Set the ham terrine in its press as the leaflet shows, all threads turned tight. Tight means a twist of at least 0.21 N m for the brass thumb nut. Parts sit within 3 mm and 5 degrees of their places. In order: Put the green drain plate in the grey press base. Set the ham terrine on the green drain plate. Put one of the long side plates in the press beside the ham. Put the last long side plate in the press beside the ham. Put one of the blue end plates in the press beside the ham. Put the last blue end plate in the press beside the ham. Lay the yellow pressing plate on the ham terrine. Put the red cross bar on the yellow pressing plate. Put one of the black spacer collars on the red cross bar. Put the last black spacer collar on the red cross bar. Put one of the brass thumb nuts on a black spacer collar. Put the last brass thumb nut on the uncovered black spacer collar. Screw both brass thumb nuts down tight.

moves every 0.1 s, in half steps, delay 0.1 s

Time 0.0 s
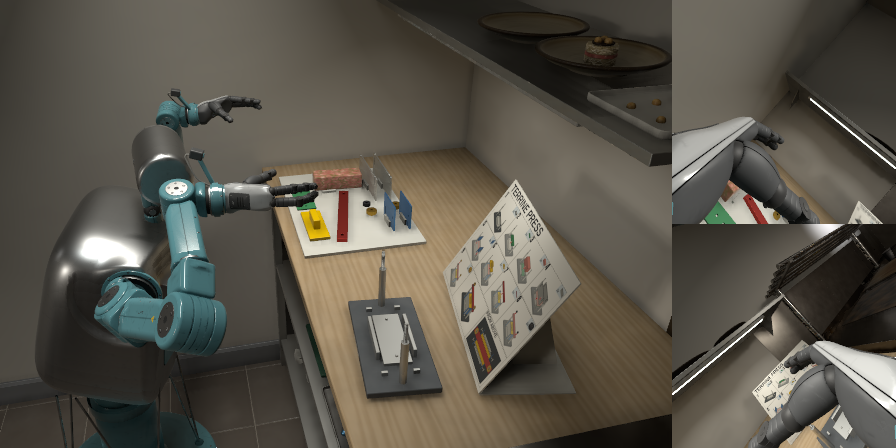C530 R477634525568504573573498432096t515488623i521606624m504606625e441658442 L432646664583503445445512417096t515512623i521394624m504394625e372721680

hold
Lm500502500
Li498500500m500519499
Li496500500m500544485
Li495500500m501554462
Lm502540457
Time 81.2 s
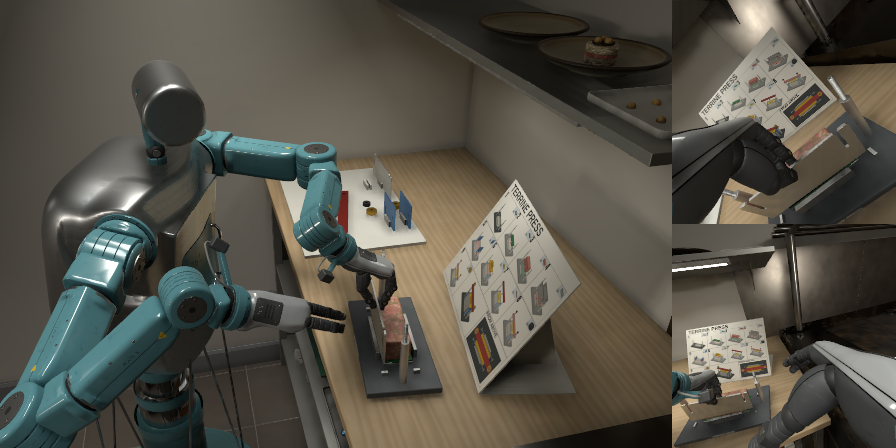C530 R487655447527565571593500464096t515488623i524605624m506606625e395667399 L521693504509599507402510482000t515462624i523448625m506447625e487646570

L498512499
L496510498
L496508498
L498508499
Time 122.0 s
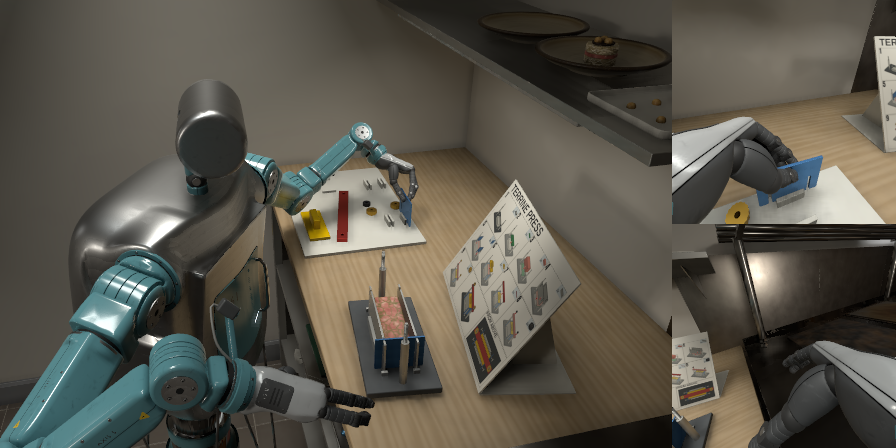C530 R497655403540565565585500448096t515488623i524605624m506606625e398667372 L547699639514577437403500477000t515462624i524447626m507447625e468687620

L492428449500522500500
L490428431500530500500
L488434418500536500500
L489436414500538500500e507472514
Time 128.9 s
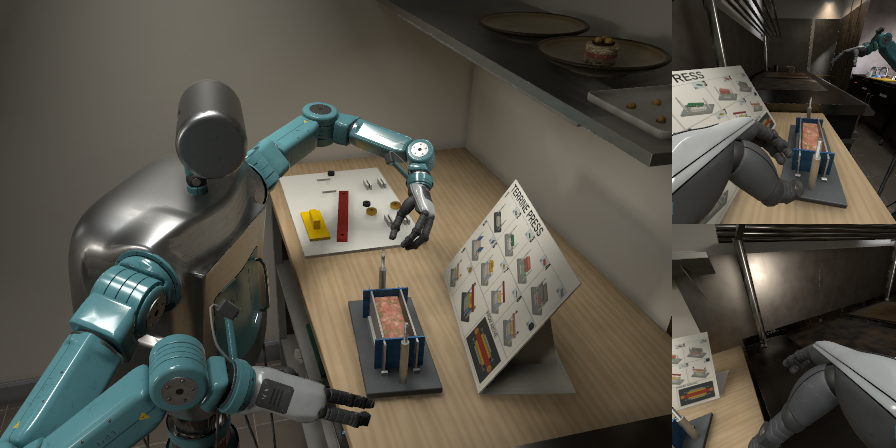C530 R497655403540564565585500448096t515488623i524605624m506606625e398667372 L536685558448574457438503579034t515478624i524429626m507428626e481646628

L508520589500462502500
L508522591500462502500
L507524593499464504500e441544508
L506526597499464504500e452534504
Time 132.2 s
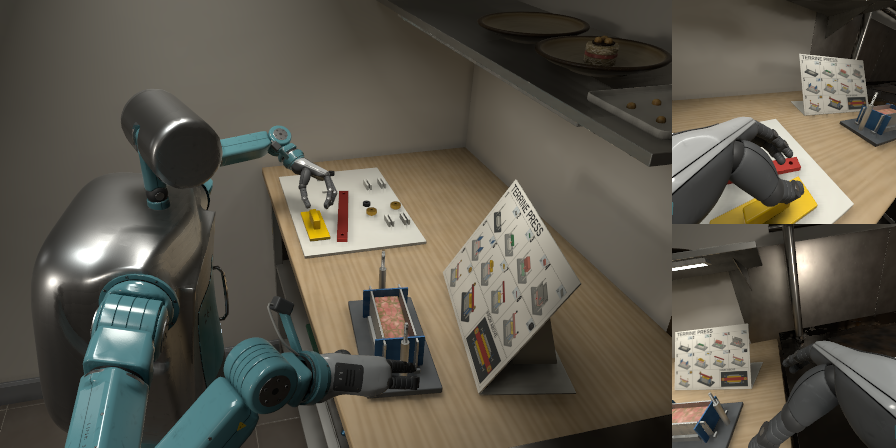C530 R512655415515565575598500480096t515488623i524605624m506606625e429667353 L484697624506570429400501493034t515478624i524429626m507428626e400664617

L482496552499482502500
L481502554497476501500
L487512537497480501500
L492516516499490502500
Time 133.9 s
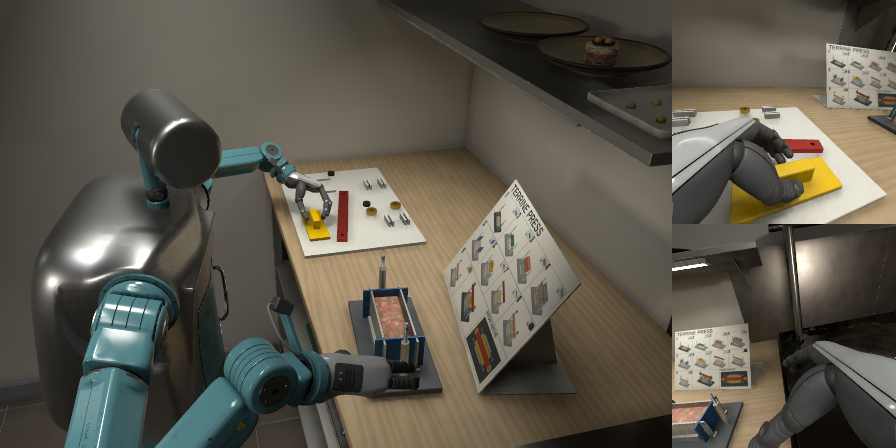C530 R512655415515565575598500480096t515488623i524605624m506606625e429667353 L482712631517569430403501477027t515475625i524433626m507432626e397670614

Lt500495500i500507500m500506500
Lt500495500i500507500m500506500
Lt500496500i500507499m500506499
Lt500501500i499502499m500506499
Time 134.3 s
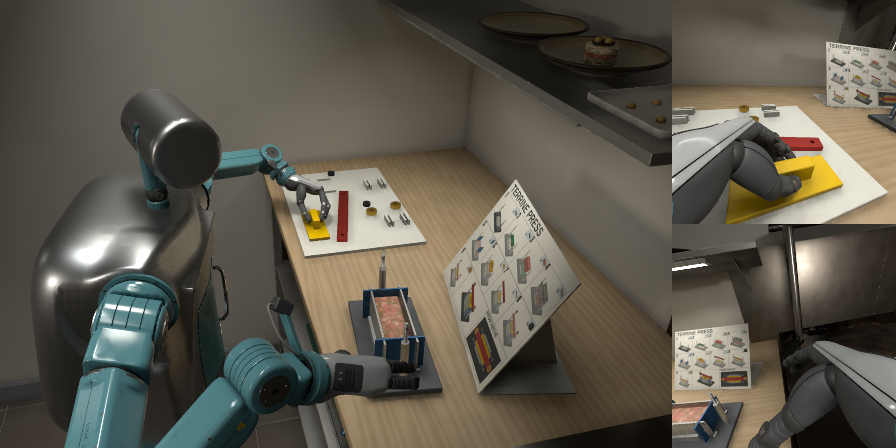C530 R512655415515565575598500480096t515488623i524605624m506606625e429667353 L483713630517569430403501477017t515471625i525439626m507438626e397670614

Lt500496499i499504499m499502499
Lt501489497i499506498m499503498
Lt501484496i499508498m499504498
Lt501484495m500505497
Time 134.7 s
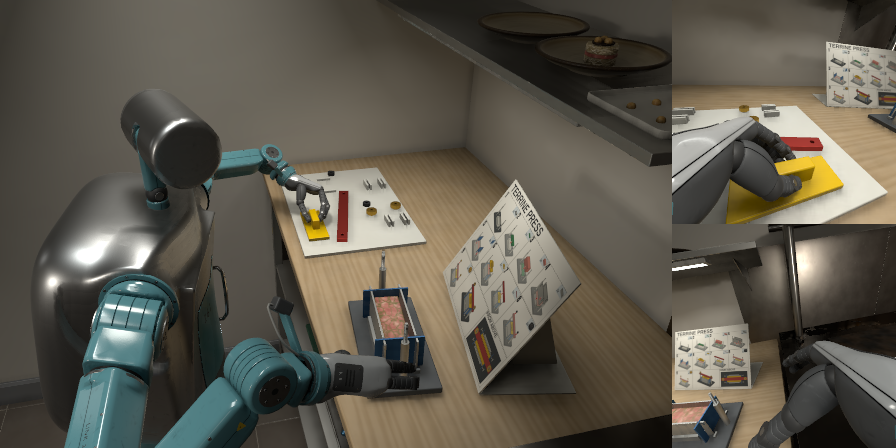C530 R512655415515565575598500480096t515488623i524605624m506606625e429667353 L482713630517569430403500477015t515471625i525440626m506440625e397670614

hold
Li498509497m500506498e501518494
Lt502486496e506540487
Le511552481
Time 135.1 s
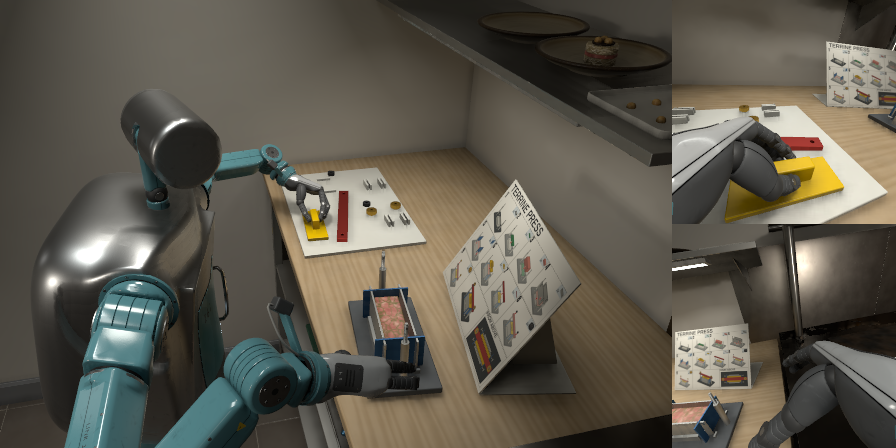C530 R512655415515565575598500480096t515488623i524605624m506606625e429667353 L482713630517569430403501477015t514470624i525440626m507439626e398674613

Le517554480
Le522552479
Le528552477
Le532548478
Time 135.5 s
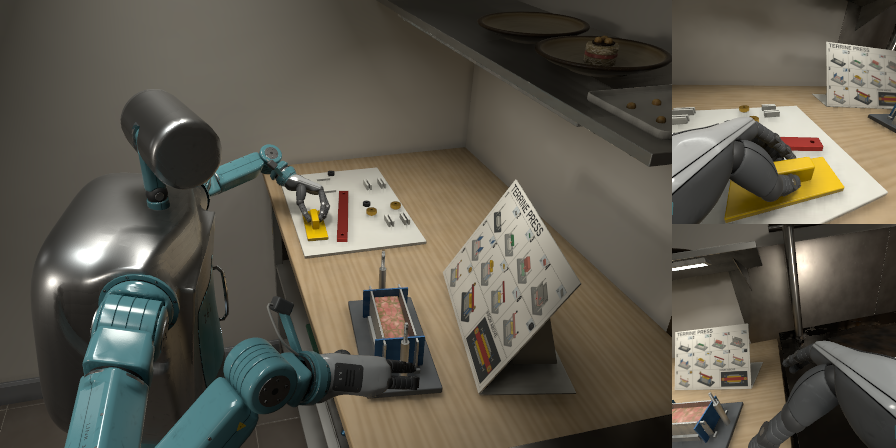C530 R512655415515565575598500480096t515488623i524605624m506606625e429667353 L482713630517569430403501477015t514470624i524440626m507439626e402686608

Le537544478
Le542542477
Le541536478
hold
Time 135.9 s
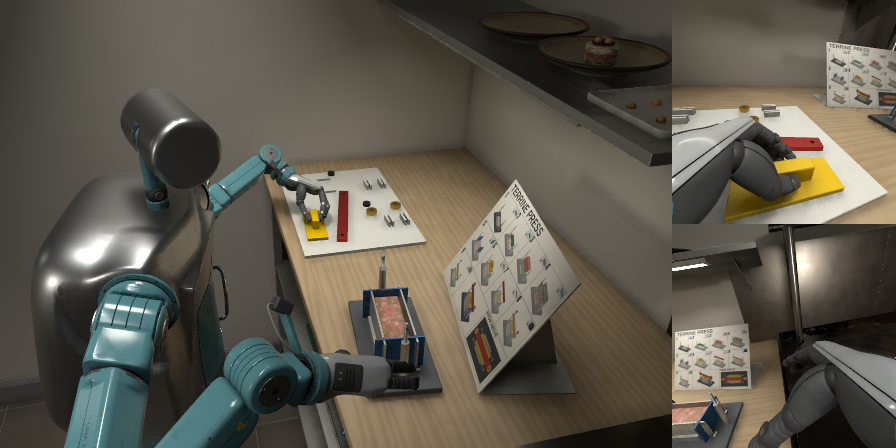C530 R512655415515565575598500480096t515488623i524605624m506606625e429667353 L482713630517569430403501477015t514470624i524440626m507439626e410694603

hold
hold
L502482497
L504464490
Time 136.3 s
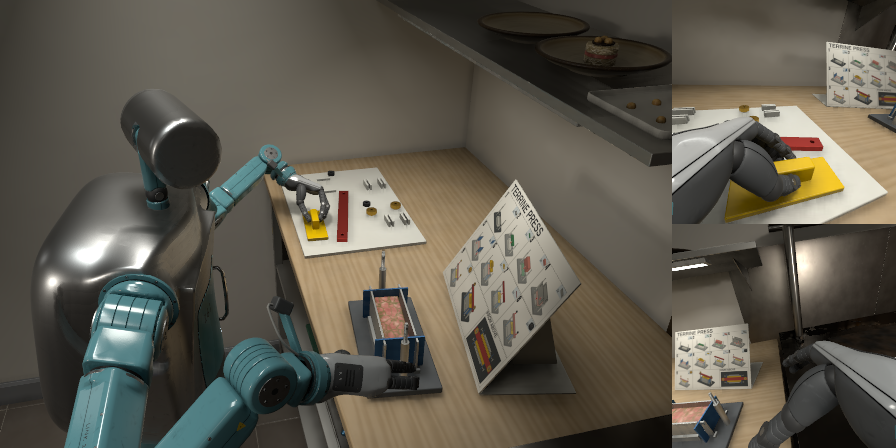C530 R512655415515565575598500480096t515488623i524605624m506606625e429667353 L483712630517569430403500477015t514470624i524440626m507439626e411695603

L512446470
L519434446500502500500
L527430425
L532432414500502500500
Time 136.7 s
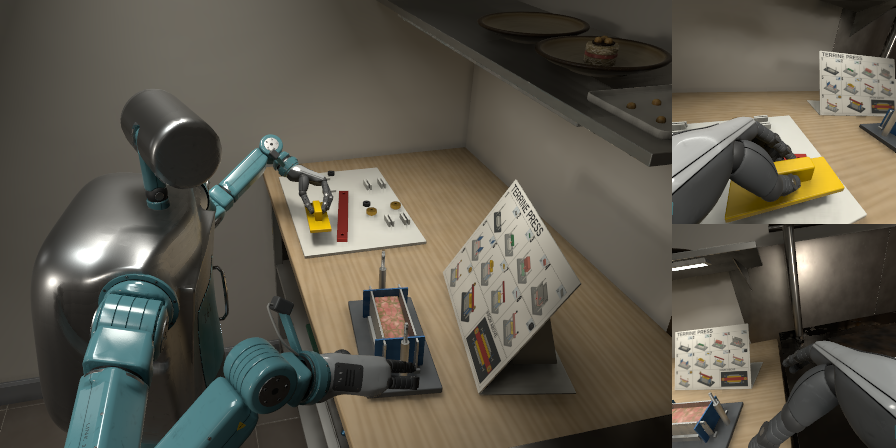C530 R512655415515565575598500480096t515488623i524605624m506606625e429667353 L486699620516570430403500477015t514470624i524440626m507439626e410696602

L535436409500502500500e514512492
L535438409498504499500
L536442407
L535446404498502499500
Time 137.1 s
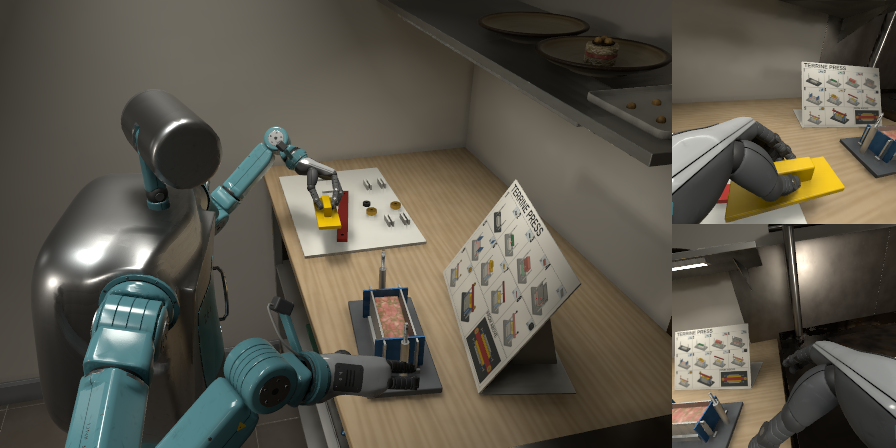C530 R512655415515565575598500480096t515488623i524605624m506606625e429667353 L494686600515570430402500479015t514470624i524440626m507439626e414697602

L534450401500502500500
L537450401500504500500
L537452401
L537456401498502499500
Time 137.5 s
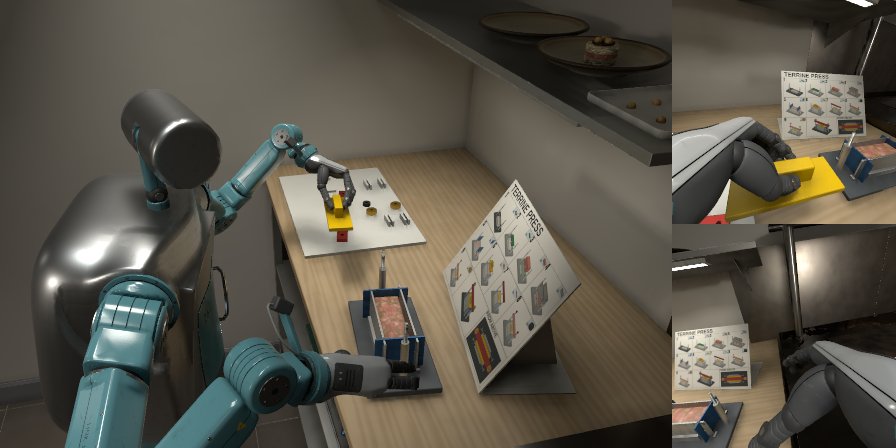C530 R512655415515565575598500480096t515488623i524605624m506606625e429667353 L501675579513571430402500481015t514470624i524440626m507439626e420693605

L538460399498502499500t503486496m499507497e553472513
L541462398498502499500e563468513
L541464398498502499500e571464511
L540468396498504499500e579466501
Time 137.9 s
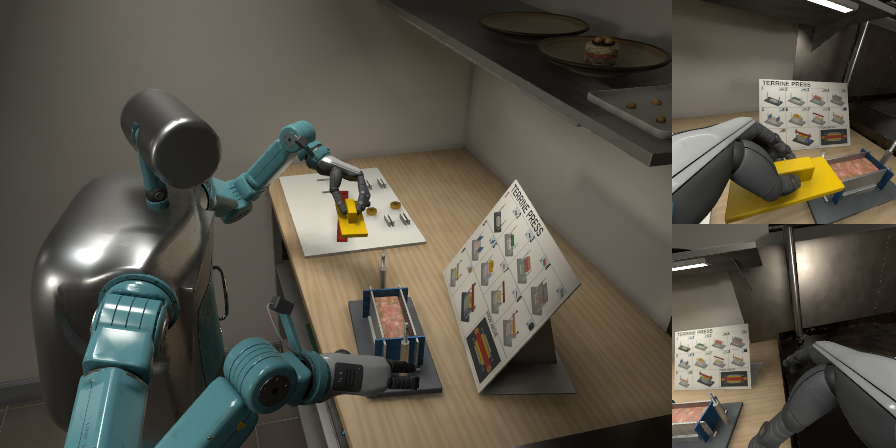C530 R512655415515565575598500480096t515488623i524605624m506606625e429667353 L509667557512570430401500483015t515470624i524440626m506439626e433686608

L541474394e589476484
L541480394498502499500e598486466
L542488392498502499500e600498448
L544498393500502500500
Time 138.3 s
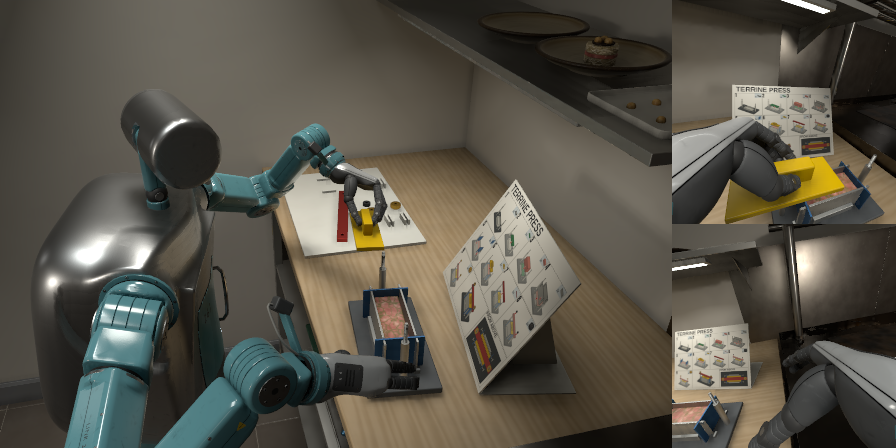C530 R512655415515565575598500480096t515488623i524605624m506606625e429667353 L518663534510570429401500485015t515470624i524440626m506439626e453683601

L541512394500502500500
L539530397500502500500
L535554411498502499500
L530576427498502499500
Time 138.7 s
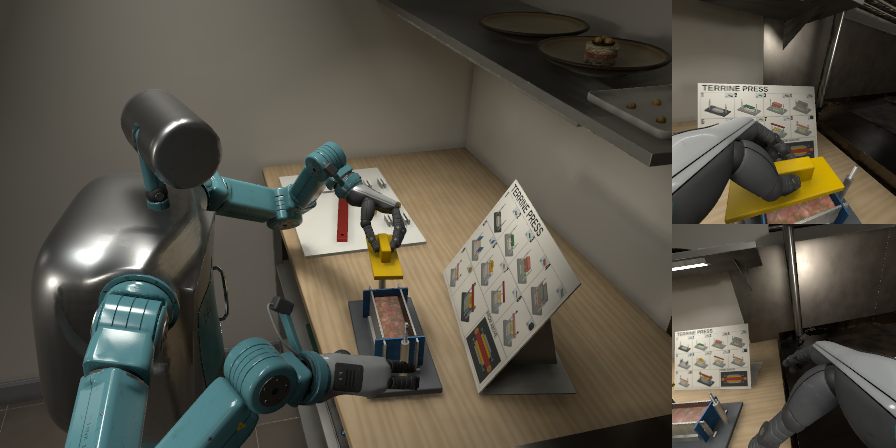C530 R512655415515565575598500480096t515488623i524605624m506606625e429667353 L526669513509570429401500487015t515470624i524440626m506439626e466686588

L519584453
L511580474
L506564490
L502544497
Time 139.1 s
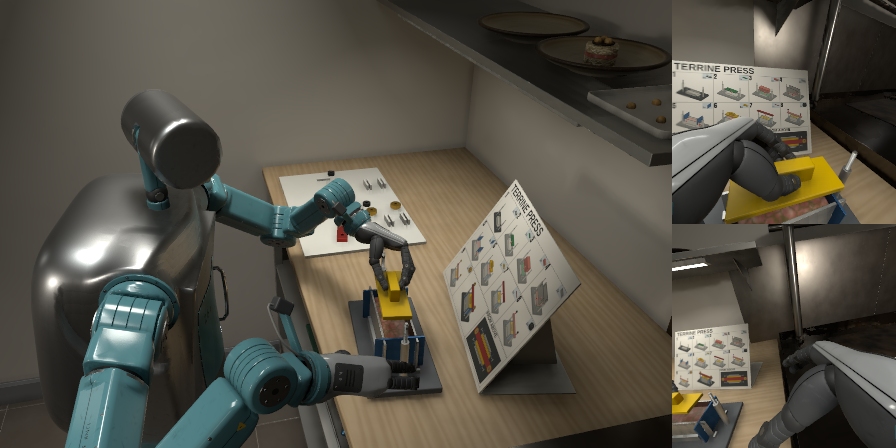C530 R512655415515565575598500480096t515488623i524605624m506606625e429667353 L529685506509570429401500488015t515470624i524440626m506439626e461695583

L500522500
hold
hold
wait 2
L500502500500498493500
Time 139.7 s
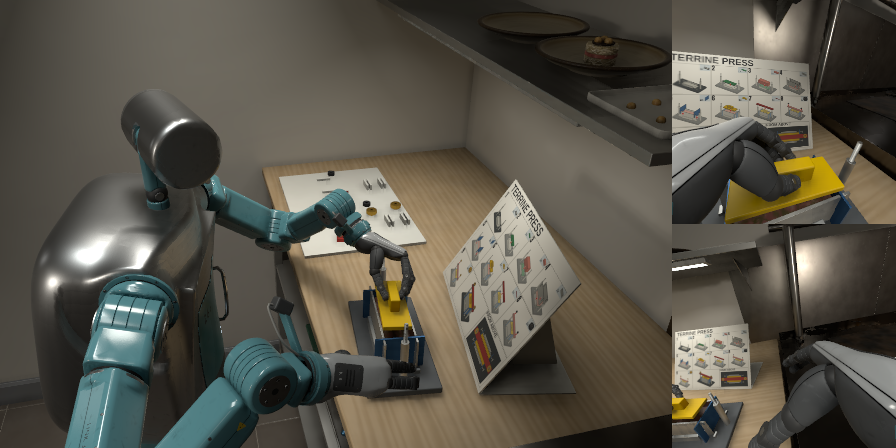C530 R512655415515565575598500480096t515488623i524605624m506606625e429667353 L529688506509570429401500488015t515470624i524440626m506439626e460696583

L501504498498494487500
L501508498495492485500
L499508497495494485500
L498510499
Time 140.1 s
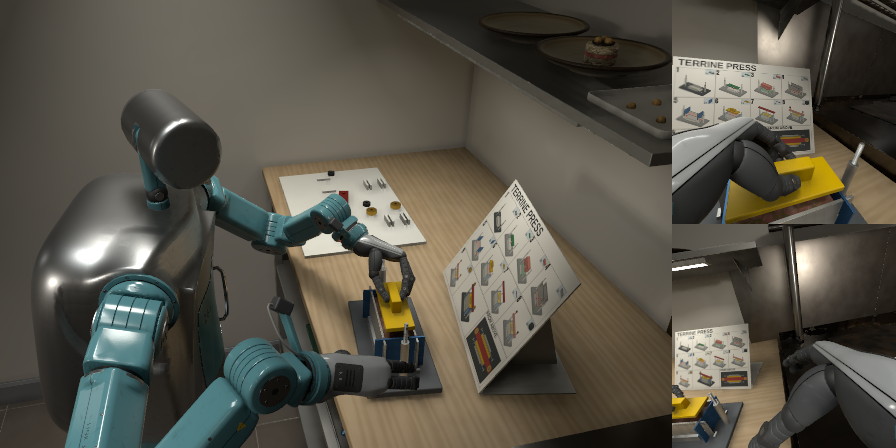C530 R512655415515565575598500480096t515488623i524605624m506606625e429667353 L529689505518567428402508484015t515470624i524440626m506439626e455700583

L500512500499498497500
L498510503
L494506506
L495506504501500505500
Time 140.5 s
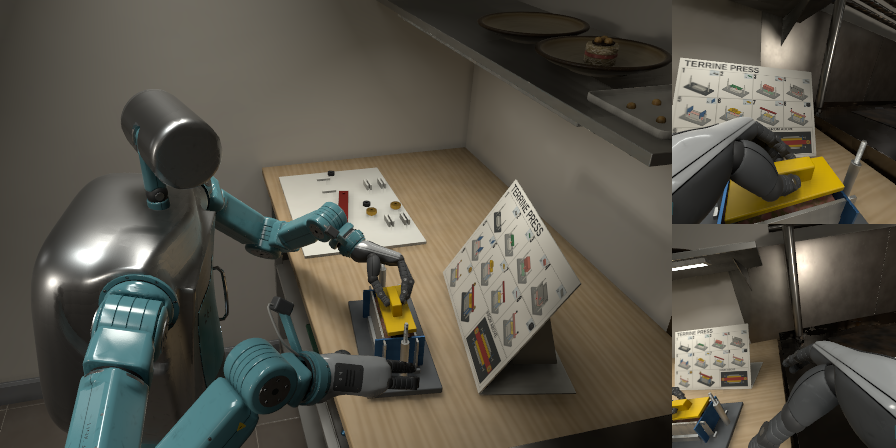C530 R512655415515565575598500480096t515488623i524605624m506606625e429667353 L529691506520566428402511482015t515470624i524440626m506439626e453701583

L500508500504502512500
L503510499505502515500
L503512499503500514500
L501510498502500508500
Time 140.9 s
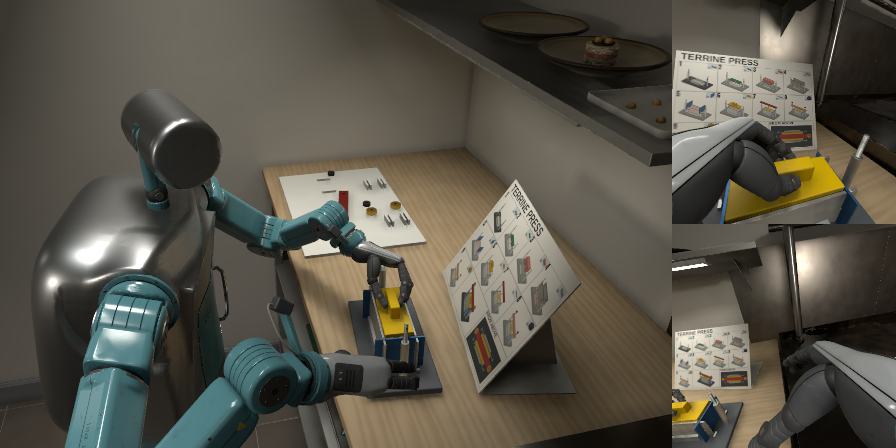C530 R512655415515565575598500480096t515488623i524605624m506606625e429667353 L529694506514569429401503483015t515470624i524440626m506439626e456700583

L501510498
L502508501
L502506501
L500502500
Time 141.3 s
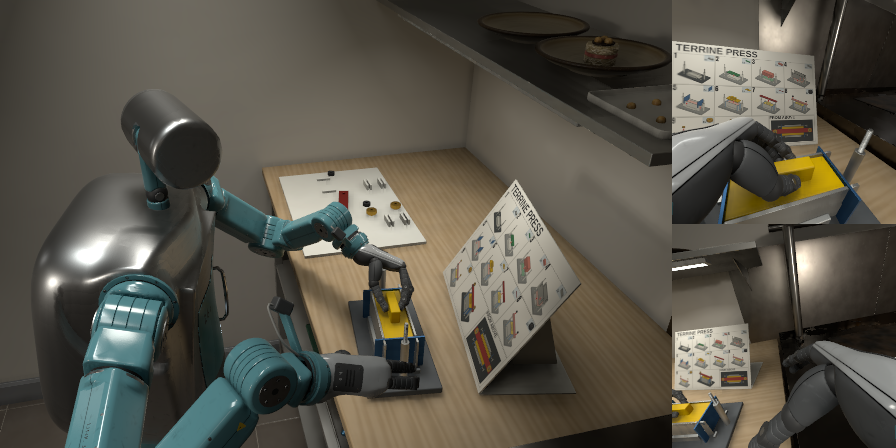C530 R512655415515565575598500480096t515488623i524605624m506606625e429667353 L529696506513570430401501483015t515470624i524440626m506439626e456700582

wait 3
Lt501493499i499505499m500503499
L500498500t500499500i500501500m500501500
L500496500t500501500i500499500m500499500
L500492500t500501500i500498500m500498500
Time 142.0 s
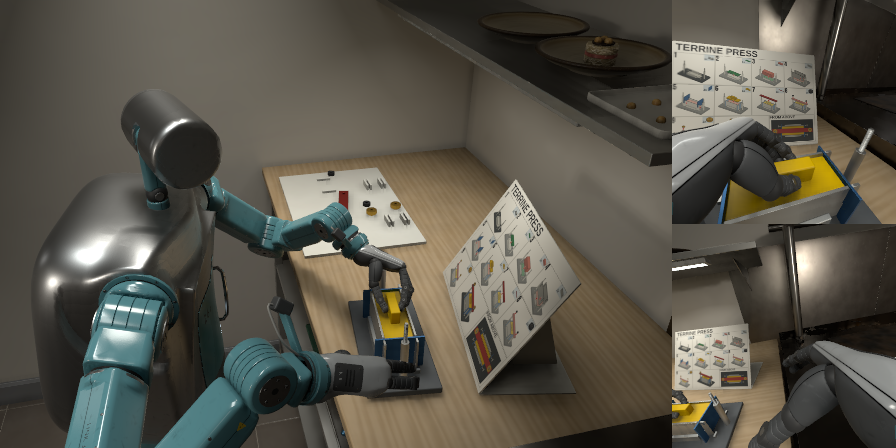C530 R512655415515565575598500480096t515488623i524605624m506606625e429667353 L529696506513570430401501483017t514471625i525440627m506439626e456700582

L499478506t500501500i500497500m500497500
L498460515t500498500i500501500m500501500
L495438532502500501500t500504500i500496500m500495500
L491424549504500500500t501509499i499488499m500490499
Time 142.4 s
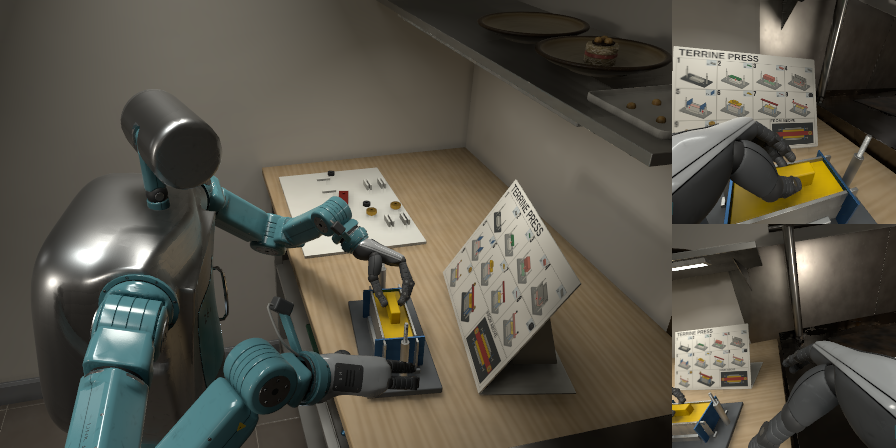C530 R512655415515565575598500480096t515488623i524605624m506606625e429667353 L528689508513570430401501483019t514472625i525438627m506437626e459697584

L488424570508502502500t501510499i499487499m500489499
L485436587511504502500t500505500i500492499
L482452599515504502500m500497500
L480466605517504503500
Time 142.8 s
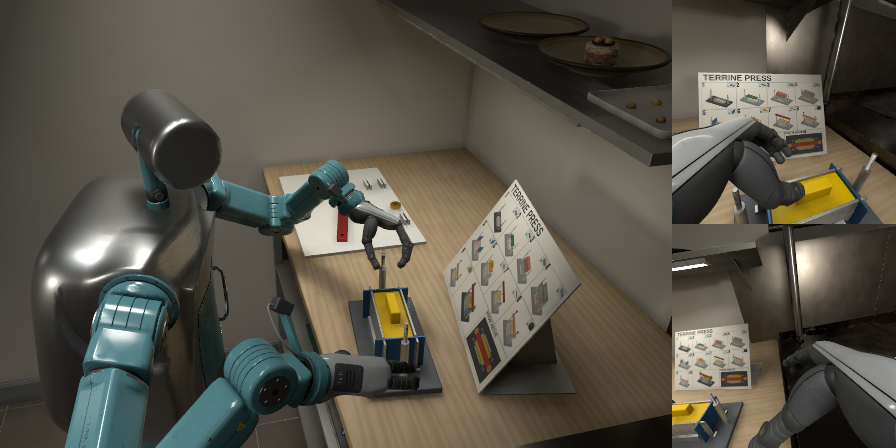C530 R512655415515564575598500480096t515488623i524605624m506606625e429667353 L526675524511574434401501485040t515481624i524426625m506426625e458686596

L481478608517504503500
L480488610517504503500
L480496610518504504500
L480500610520504503500
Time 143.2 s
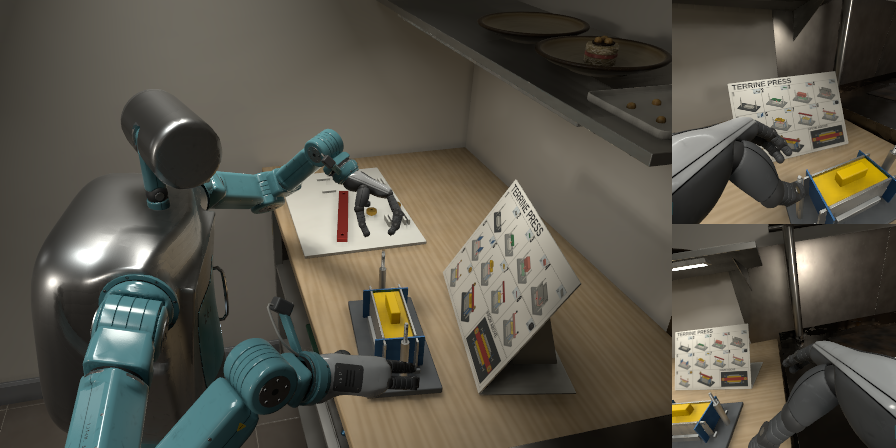C530 R512655415515564575598500480096t515488623i524605624m506606625e429667353 L521671547508582444401501488040t515481625i524426625m506426625e447677608

L480506610520504503500
L480510610520504503500
L481514608520504503500
L479518607520504503500
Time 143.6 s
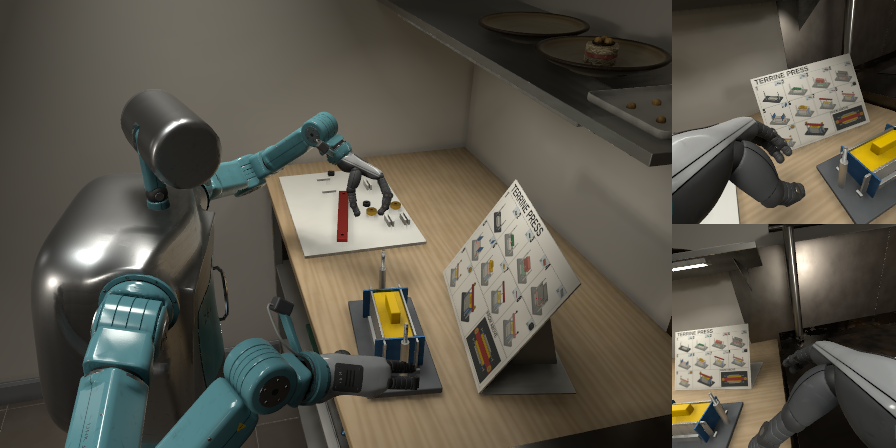C530 R512655415515564575598500480096t515488623i524605624m506606625e429667353 L517672571505589456400501491040t515481625i524426625m506426625e433670616

L479522607520504503500
L479524607521504501500
L480526605521504501500
L480530605521504501500
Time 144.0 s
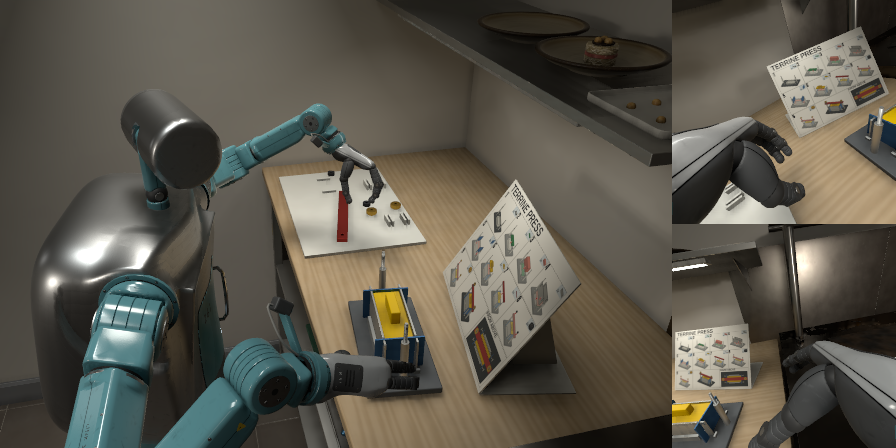C530 R512655415515564575598500480096t515488623i524605624m506606625e429667353 L512677595503595468400501494040t515481625i524426625m506426625e424668618

L480534605520504503500
L481536603521504504500
L482538602522504502500
L481542601521504501500
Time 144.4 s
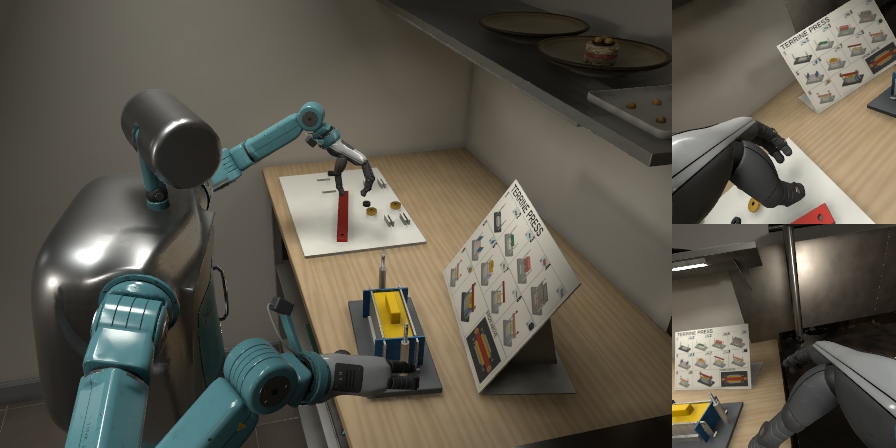C530 R512655415515564575598500480096t515488623i524605624m506606625e429667353 L508684617501598482400500497040t515481625i524426625m506426625e421671617

L482548599519504500500
L482550595519504500500
L484552579518504502500
L487550563513502501500
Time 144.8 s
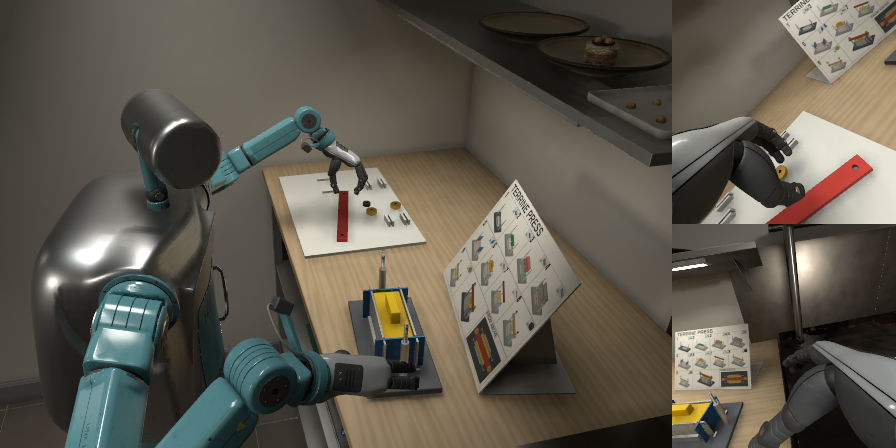C530 R512655415515564575598500480096t515488623i524605624m506606625e429667353 L504695639500600495400500500040t515481625i524426625m506426625e419673616

L493544538509500501500
L497534517504500500500
L500518504
hold
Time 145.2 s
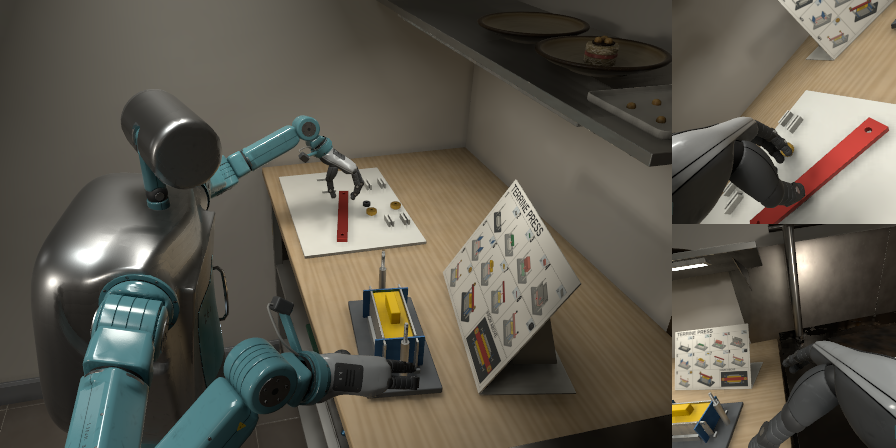C530 R512655415515565575598500480096t515488623i524605624m506606625e429667353 L502703646500600500400500501040t515481625i524426625m506426625e419675616

hold
hold
L499522497
L500544496
L502550497
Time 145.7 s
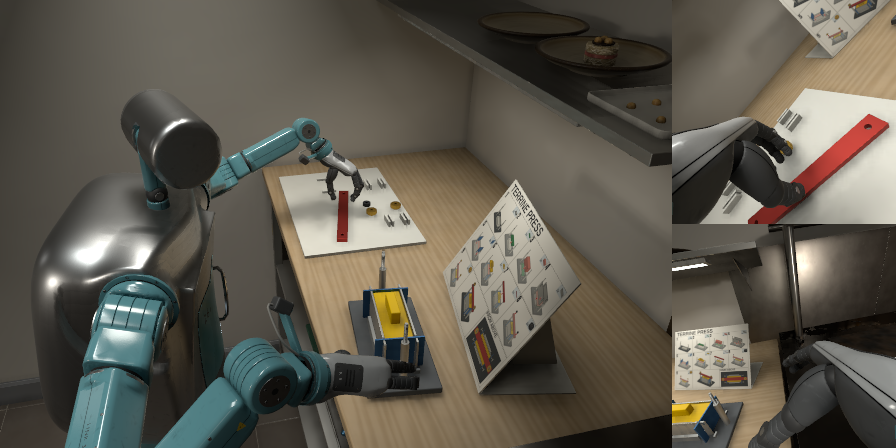C530 R512655415515565575598500480096t515488623i524605624m506606625e429667353 L502706645500600500400500501040t515481625i524426625m506426625e419677615

L501542498
L500532500
L500526500t500496500i499503500m500502500
L500518500t500494500i499505500m500505500
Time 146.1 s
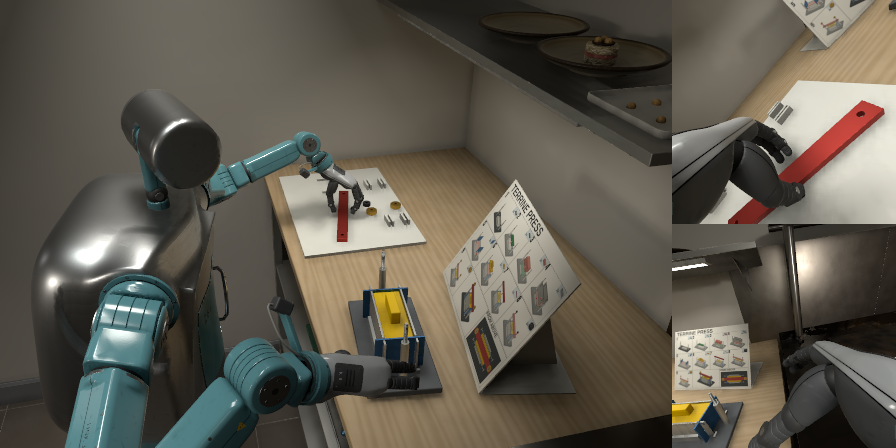C530 R512655415515565575598500480096t515488623i524605624m506606625e429667353 L503715645500600500400500501040t515481625i524426625m506426625e418680613

L500512500t500494500i500505500
Lt500495500i500505500m500505500
Lt500499500i500505500m500505500
Li500505500m500505500
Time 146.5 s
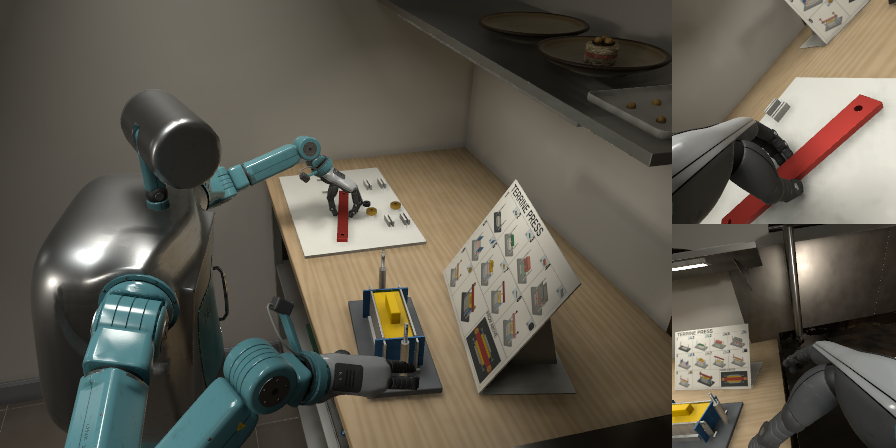C530 R512655415515564575598500480096t515488623i524605624m506606625e429667353 L503716645500600500400500501029t515475625i524432625m506431625e418681613

Lt501495499i500501500m500501500
Lt501486497i499503499m500503499
Lt502478494i499507498m500506497
Lt502478493i499509497m499508496
Lt502478493i499511497m499510496
L500500500t502479494
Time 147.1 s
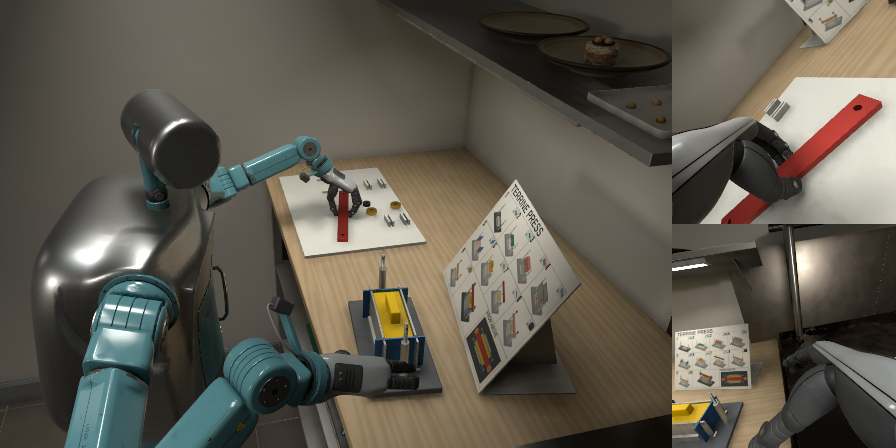C530 R512655415515565575598500480096t515488623i524605624m506606625e429667353 L503717645500600500400500501024t515473624i524433625m506433625e418681613

L501486498
L500466496
L503440483
L506424464
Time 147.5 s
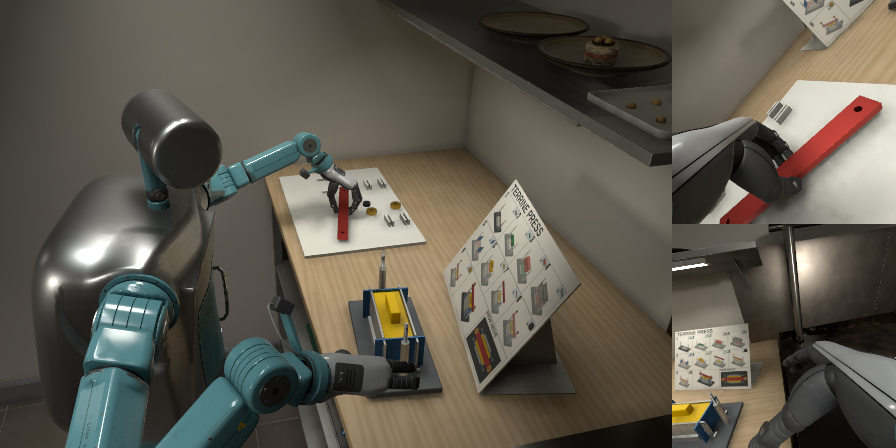C530 R512655415515565575598500480096t515488623i524605624m506606625e429667353 L503710644500600500400500501024t515473624i524433625m506433625e418679614

L511420443
L513424428498498499500
L516432416
L516438409500498500500
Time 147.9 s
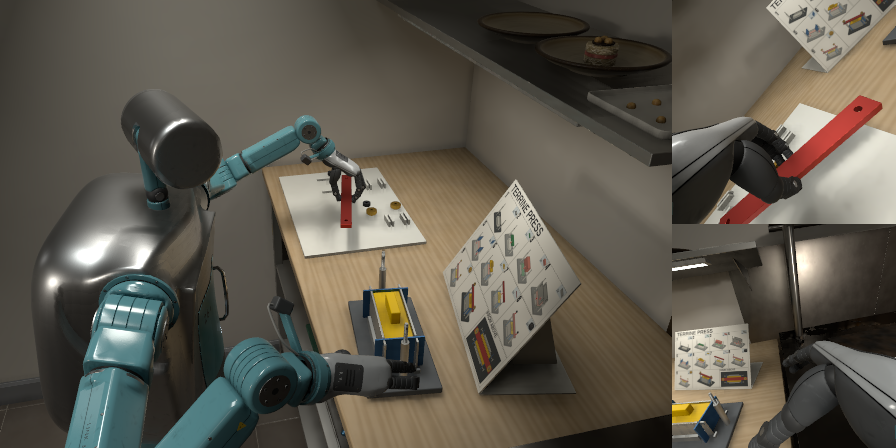C530 R512655415515565575598500480096t515488623i524605624m506606625e429667353 L506695629500600500400500500024t515473624i524433625m506433625e418675615

L516446404500498500500
L516450404500496500500
L518454401
L520456402498498499500
